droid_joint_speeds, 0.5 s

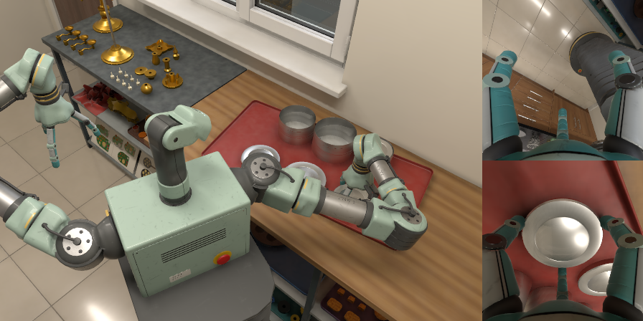R joints 105 137 -107 120 -138 109 80, 64 -588 823, 0 0 -100, 65 76 0, 123, tips 0 -70 147, 60 34 147, -60 34 147. L joints 116 41 -85 109 -111 131 -65, 412 185 1117, 0 0 -100, 0 -100 0, 142, tips 0 82 147, 71 -41 147, -71 -41 147. Torso joints 315. Base. Camera -542 122 1919, 61 -30 -73, -44 -90 0

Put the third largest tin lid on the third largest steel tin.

[-0.24, -0.21, 0.49, -0.17, 0.18, 0.28, -0.16, 0.24, 0.000, 0.000, 0.000, 0.000, 0.000, 0.000, 0.000, 0.000, 0.000, 0.00, 0.00, 0.00, 0.00, 0.00, 0.00, 0.00, 0.00, 0.000, 0.000, 0.000, 0.000, 0.000, 0.000, 0.000, 0.000, 0.000, 0.001, 0.000, 0.000, 0.000]
